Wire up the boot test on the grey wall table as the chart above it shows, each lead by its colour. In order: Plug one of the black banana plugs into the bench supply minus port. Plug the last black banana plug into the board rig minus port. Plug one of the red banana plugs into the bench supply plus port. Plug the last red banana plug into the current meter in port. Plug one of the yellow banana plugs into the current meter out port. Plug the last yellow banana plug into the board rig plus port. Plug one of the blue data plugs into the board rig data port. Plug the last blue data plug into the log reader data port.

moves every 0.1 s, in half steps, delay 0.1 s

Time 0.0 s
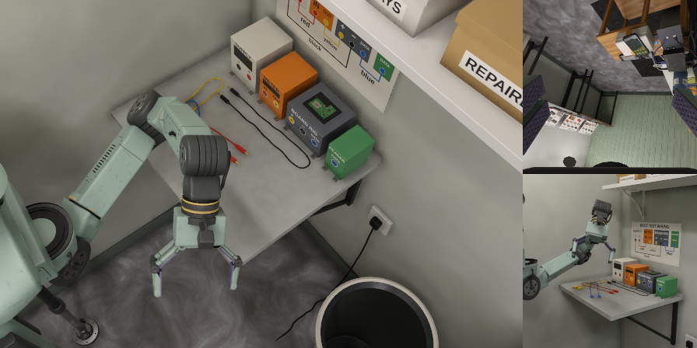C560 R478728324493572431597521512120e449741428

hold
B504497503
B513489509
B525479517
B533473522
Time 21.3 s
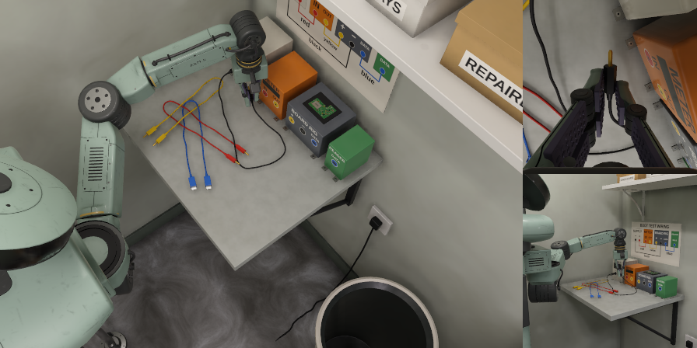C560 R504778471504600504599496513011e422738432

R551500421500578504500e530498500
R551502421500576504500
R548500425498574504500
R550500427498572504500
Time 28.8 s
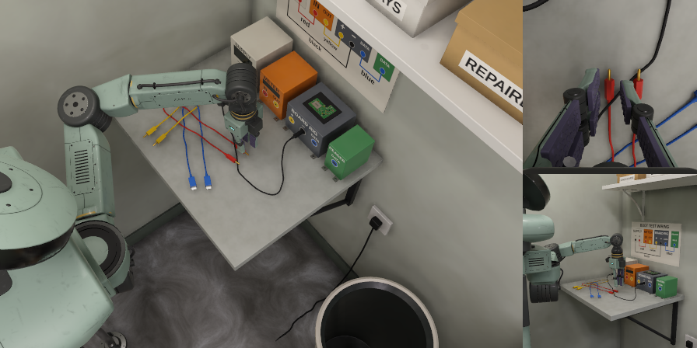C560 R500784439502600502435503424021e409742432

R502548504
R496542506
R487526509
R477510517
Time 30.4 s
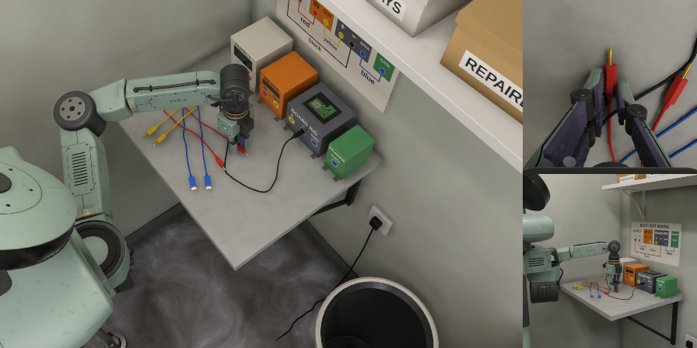C560 R493794445500600500435500424011e405747432

hold
hold
R500492500
R500480500
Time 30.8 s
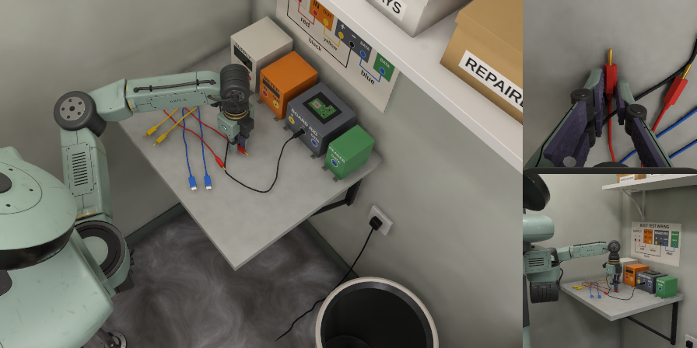C560 R493794445500600500435500424011e405747432

R500460500500498500500e506476496
R500444504500494500500e506468494
R499438518500482500500e508462492
R496446534500468500500e508466492
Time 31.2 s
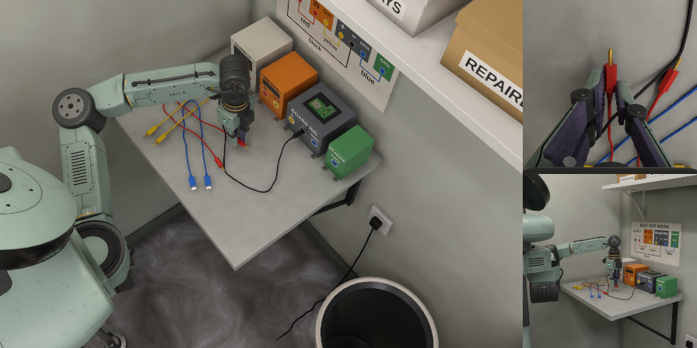C560 R493786445500600500436500423011e406743431

R491464552500450500500e508474494
R490480568500436500500e508482496
R488494577500426500500e512486499
R487500579500424500500e512490499
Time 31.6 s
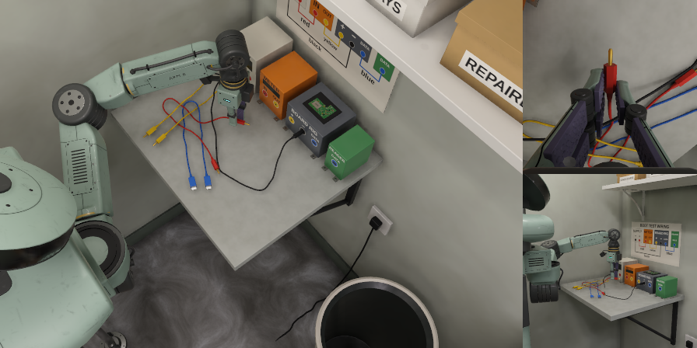C560 R492778457500600500471500404011e408738430

R488500577502422500500e516492501
R489500580502422500500e522492501
R489500580502422500500e526494501
R490502576502428498500e528498504
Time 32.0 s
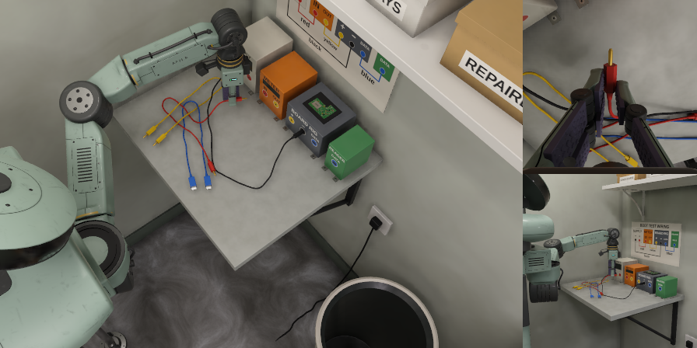C560 R489778474500600499526499404011e412736430

R492506564502440500500e528502504
R499512550502458500500e528506506
R508520535502476500500e524510505
R513526521502490500500e518512505
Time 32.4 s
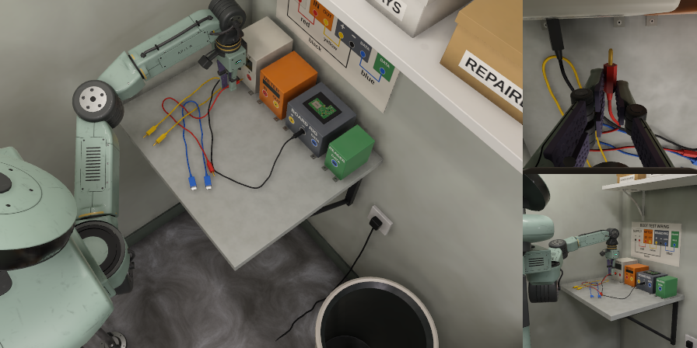C560 R488779485500600500559499419011e418736431

R511522511
R508514506
hold
hold
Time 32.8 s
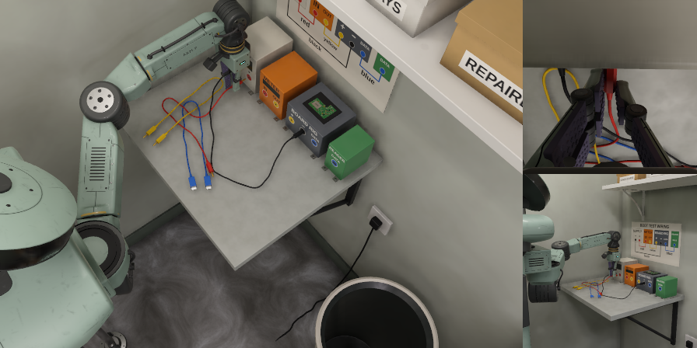C560 R490783488500600500563500422011e421738432

hold
R504500502498498500500
R510498507
R512500507500498500500
R510500507
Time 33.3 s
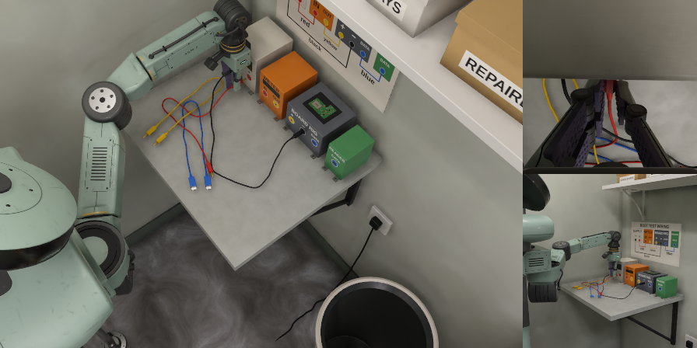C560 R491783489500600499563499423011e423739432

R508500506
R510500507
R512500509
R513500511
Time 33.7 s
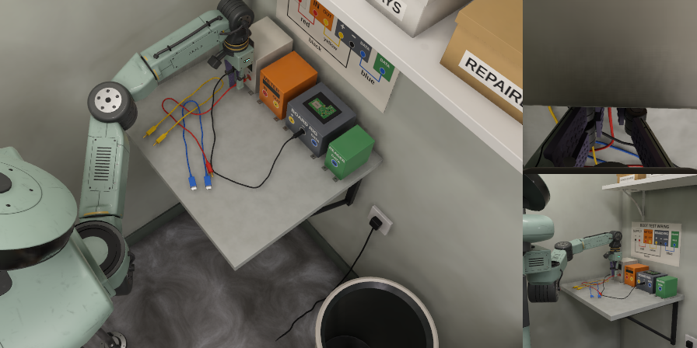C560 R493783490500600500564500423011e426739432

R513500513
R513500511
R513500511
R513500511
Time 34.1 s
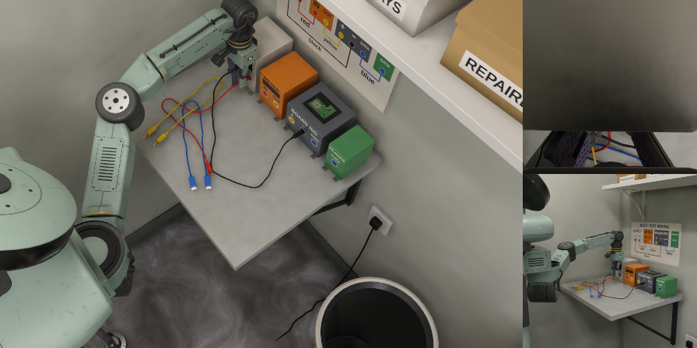C560 R495783491500600499564499423011e430740432

R510500509
hold
R502500502
R496500498
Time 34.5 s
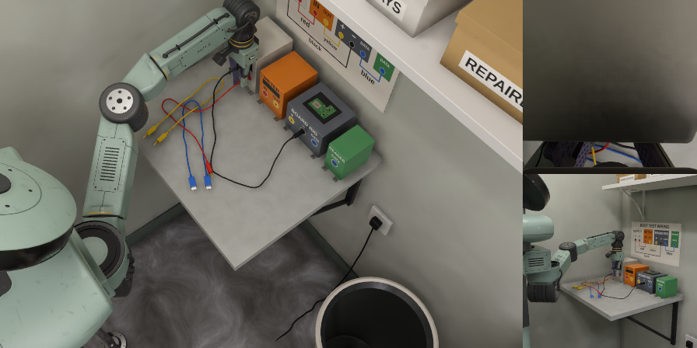C560 R496783492499600499564500423011e432740432

hold
R496500498
hold
hold
R496500498498500500517
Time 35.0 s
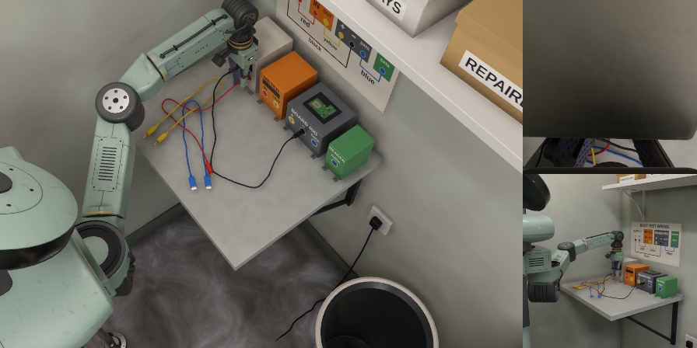C560 R496783492501600501564500423011e429740433

hold
hold
hold
hold
